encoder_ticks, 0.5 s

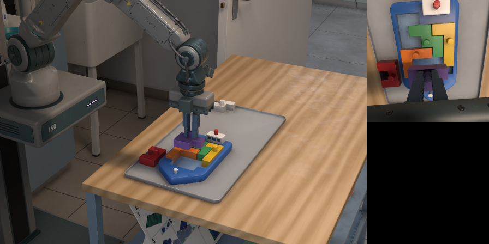R joints 12 37 15 91 -11 54 -86, 618 -22 104, 0 0 -100, 100 4 0, 12. Torso joints 497. Base. Camera 1289 -1291 885, -43 78 -46, 88 48 0
2188,2474,2213,3079,1922,2657,1064,12,497,0,0,2048

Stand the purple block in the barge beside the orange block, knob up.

2186,2500,2210,3097,1913,2608,1065,0,497,0,0,2048
